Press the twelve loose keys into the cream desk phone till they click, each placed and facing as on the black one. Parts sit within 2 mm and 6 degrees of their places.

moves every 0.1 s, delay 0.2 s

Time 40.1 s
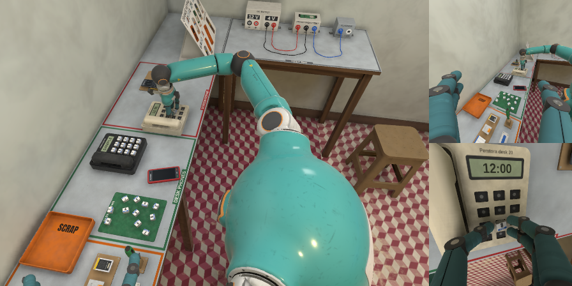C550 R456704468504596526516474595021t500480645i512519646m488518647e527644464 L449613278469517593595513529126t500575645i512426647m488426647e469677211

R500501501
R500500502
hold
R500500502
hold
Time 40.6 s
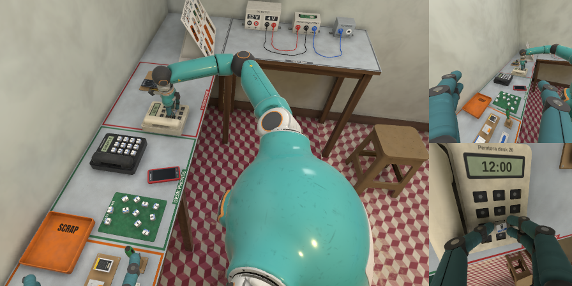C550 R456705468504597525516474595021t500480645i512519646m488518647e528644464 L449613278469517593595513529126t500575645i512426647m488426647e469677211

hold
R500500501
Rt500501500
hold
R500499500
R499498499
R499495499
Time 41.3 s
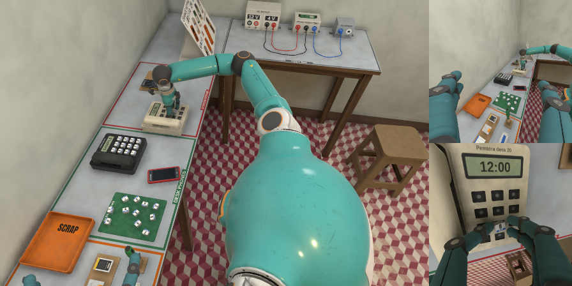C550 R456705469504597525516474595021t500480645i512519646m488518647e528644464 L449613278469517593595513529126t500575645i512426647m488426647e469677211

R500493499499500500500
R502494501493500501500
R503497503486500502500
R503500504484500503500
R502502503485500503500
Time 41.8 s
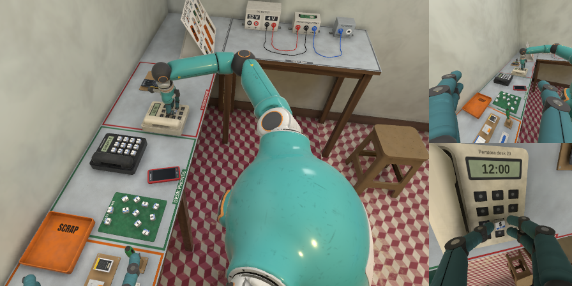C550 R456702468504598521516478596021t500481645i512519646m488518647e528643464 L449613278469517593595513529126t500575645i512426647m488426647e469677211

R501502502490500502500
hold
R500500500
hold
hold
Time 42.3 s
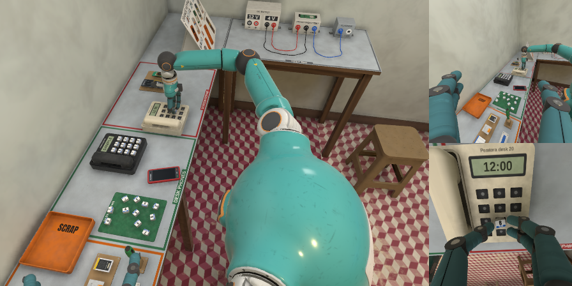C550 R457703469500600500516500599021t500481645i512519646m488518647e532643465 L449613278469517593595513529126t500575645i512426647m488426647e469677211

hold
hold
R500499500
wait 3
R500499498507500499500
R500499496514500497500
R499501495517500497500
